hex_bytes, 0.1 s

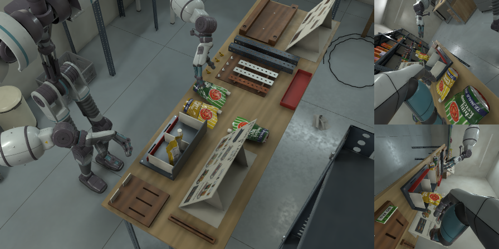R -281 1303 793, 66 52 -54, 64 -1 77, 34, tips 21 31 153, 30 85 154, 5 85 154. L 89 1363 1314, 35 91 -20, 46 2 89, 119, tips 21 14 152, 30 -129 153, 6 -130 154. Base. Camera 1499, -1 81 59, 100 1 0

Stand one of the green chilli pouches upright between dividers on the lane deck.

800800800800800800B6280080080080080080080080080082481E88C800800800000800800800800800800800800800800800800
